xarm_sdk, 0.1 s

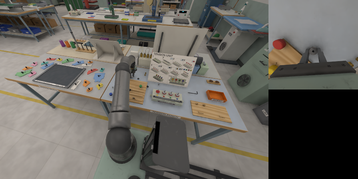R 177 -695 13, 0 0 -100, -60 -80 0, 29. Base. Camera -48 75 736, 16 -62 -77, -97 -25 0
arm.set_servo_cartesian([176.9, -695.1, 13.1, 179.8, -0.1, -37.0])
arm.set_gripper_position(222)
base.move(0.0, 0.0, 0.0)

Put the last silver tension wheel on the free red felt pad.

arm.set_servo_cartesian([175.7, -694.3, 18.1, 179.7, -0.2, -37.0])
arm.set_gripper_position(177)
